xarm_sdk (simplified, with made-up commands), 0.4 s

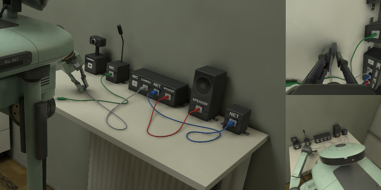R 584 91 29, 43 -20 -88, 80 -36 47, 17. Base. Camera -524 -810 592, 81 44 -38, 52 -85 11
arm.set_servo_cartesian([583.8, 90.9, 28.8, 151.9, 0.1, 65.7])
arm.set_gripper_position(120)
base.move(0.0, 0.0, 0.0)

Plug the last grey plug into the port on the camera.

arm.set_servo_cartesian([594.6, 86.7, 20.9, 158.6, 0.1, 65.7])
arm.set_gripper_position(118)
base.move(0.2, 0.0, 0.0)
